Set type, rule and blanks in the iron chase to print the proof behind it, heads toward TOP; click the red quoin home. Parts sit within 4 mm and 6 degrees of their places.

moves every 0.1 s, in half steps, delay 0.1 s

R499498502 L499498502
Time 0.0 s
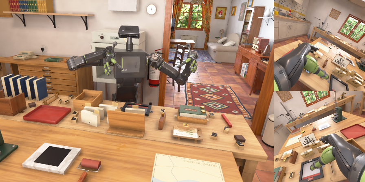C521 R467594591563556447436500424096t515488623i521606624m504606625r487607622l472604602e383594628 L587586594425542448449513585096t515512623i521394624m504394625r487393622l472396602e606634680

Rm500498500
Ri498500500m500481499r500489501l500498501
Ri496500500m500456485r500458494l502476507
Ri495500500m502444462r502436467l506446496 L496496503
Rm502458456r503448447l507438468
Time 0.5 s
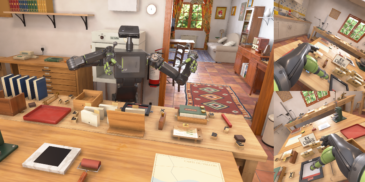C521 R467594591563557447436500424087t515488623i518605624m504573618r487578620l473590608e383594628 L587586594425542448449513585096t515512623i521394624m504394625r487393622l472396602e606634680

Ri498500500m502481468r502475456l504461454
Rl502488462
Rm500499494l500500484
Rm500500495r500501495l501500495
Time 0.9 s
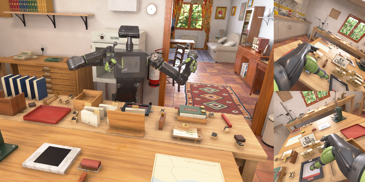C521 R467594591563557447435500424072t515488623i516605624m506543579r490539571l478539563e383594628 L586586594425542448449513585096t515512623i521394624m504394625r487393622l472396602e606634680

Lm500502500
Li498500500m500519499r500511501l500502501
Rl500501499 Li496500500m500544485r500542494l502524507
Li495500500m502556462r502564467l506554496
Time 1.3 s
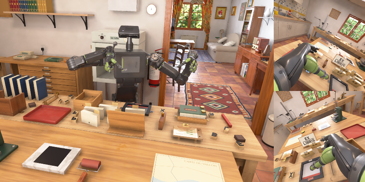C521 R467594591563557447436500424072t515488623i516605624m506543574r490540567l479538560e383594628 L586586594425542448449513585096t515512623i520394624m504405625r487400622l472397603e606634680

Lm502542456r503552448l507562468
Li498500500m502519468r502525456l504539454
Ll502512462
Lm500501494r500500495l500500484
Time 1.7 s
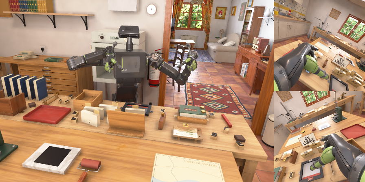C521 R467594591563557447436500424072t515488623i516605624m506543574r490540566l479539560e383594628 L586586594425542448449513585071t515512623i516396624m506456580r490461573l478462570e606634680

Lm500500495r500499495l501500495
hold
L493496501500502496500
L486492502498504490500l500499499e507486499
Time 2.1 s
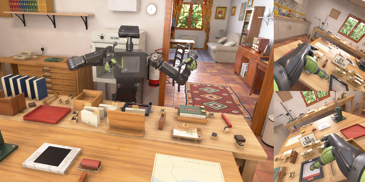C521 R467594591563557447435500424072t515488623i516605624m506543574r490540566l479539560e383594628 L586586594425542448449513585072t515512623i516395624m506457574r490460567l479462560e606634680

L479486503499508484500e514476502
R496498503 L472486502499510479500e517468501
L470486503499512475500e520462505
L466488506499514469500e523454509
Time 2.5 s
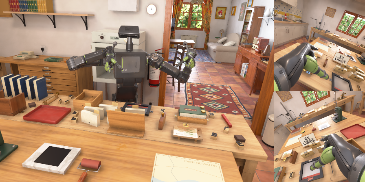C521 R467594591563557447435500424072t515488623i516605624m506543574r490540566l479539560e383594628 L581584594428552453457520588072t515512623i516395624m506457574r490460566l479461560e609629680

L470492508501514465500e525448512
L473498509501514465500e526442519
R499498502 L481502513502514463500e525442525
L491508518505514462500e523442531
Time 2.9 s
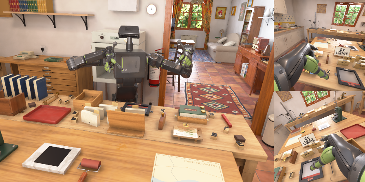C521 R467594591563557447435500424072t515488623i516605624m506543574r490540566l479539560e382594628 L576584596440570461473529592072t515512623i516395624m506457574r490460566l479461560e614618683

L502516523507512463500e521444539
L512520526507510466500e520444547
L524526529508508469500e517448552
L535528534508506473500e515454562
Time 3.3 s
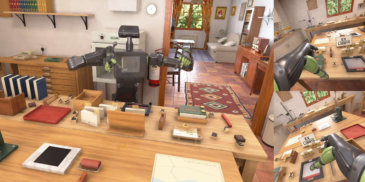C521 R467594591563557447436500424072t515488623i516605624m506543574r490540566l479539560e382594628 L578589601459586469490529595072t515512623i516395624m506457574r490460566l479461560e619605692

L541532540510504478500e510464562
Re499498502 L546534542510502483500e505470564
L548536543511502487500
L547534545509500491500
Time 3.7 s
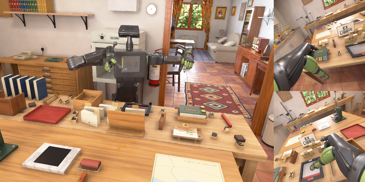C521 R467594591563557447436500424072t515488623i516605624m506543574r490540566l479539560e382594628 L588597609472593477497523597072t515512623i516395624m506457574r490460566l479461560e621596706

L545534546509500495500
L537532542507500499500e494496555
L532530540504498500500e495498548
L527528535504498502500
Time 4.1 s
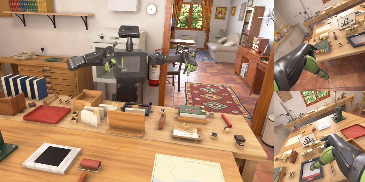C521 R467595591563557447436500424072t515488623i516605624m506543574r490540566l479539560e383594628 L598606619475595482497518598072t515512623i516395624m506457574r490460566l479461560e620594719

L521520530
L514518522501500503500
L507512517501500503500
L504506511
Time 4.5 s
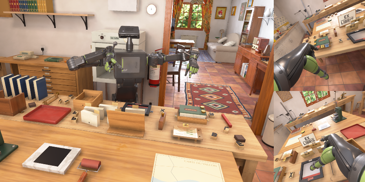C521 R467594591563557447436500424072t515488623i516605624m506543574r490540566l479539560e383594628 L603610625473595483496516599072t515512623i516395624m506457574r490460566l479461560e618592728

L500502504502500501500e504516495
hold
hold
hold
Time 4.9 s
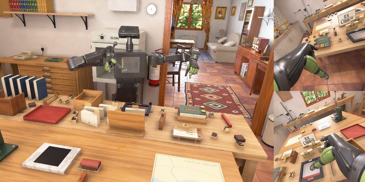C521 R467594591563557447436500424072t515488623i516605624m506543574r490540566l479539560e383594628 L603611626473595484496515599072t515512623i516395624m506457574r490460566l479461560e618594729

hold
hold
L496496500
L496494500
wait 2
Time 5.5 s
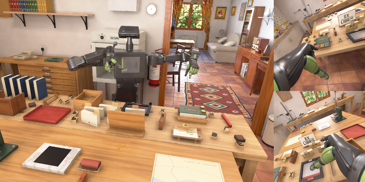C521 R467594591563557447435500424072t515488623i516605624m506543574r490540566l479539560e383594628 L603611625473595484496515599072t515512623i516395624m506457574r490460566l479461560e618594729

R484498488502504501500t500503501i500497501
R467498476505510503500t500512501i499489501
R445502476511512510500i500489501
R426506478515510516500t500512500i500487497
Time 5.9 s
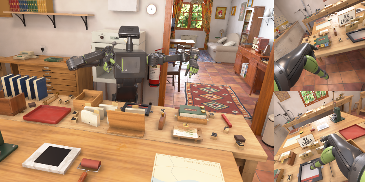C521 R464594588561558446433501426066t515492624i515601625m506543574r490540566l479539560e381594629 L603611626473595484496515599072t515512623i516395624m506457574r490460566l479461560e618594729

R405510477517512519500t500509496i500488489 L496496503
R392512475520514523500t500511490i501486483
R386512474521514521500t501512485i500492489e457496553
R384510473520514518500t501515495i500493502m500500499r500500498l500500499e458494555
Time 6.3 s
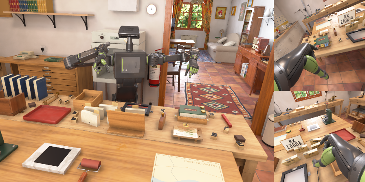C521 R444597583546573450426500433040t515507621i516582615m506543574r490540566l479539560e373594638 L603611626473595484496515599072t515512623i516395624m506457574r490460566l479461560e618594729

R382510477521512517500t499500496i500499497m501500500r500500499l501500500
R381510481519512516500t499502497i500498498
R379512484518512513500t500510493i502489493m500500498r500500498l500500498
R379512489518512513500t500501498i500499500m499500500r500500501l500499500
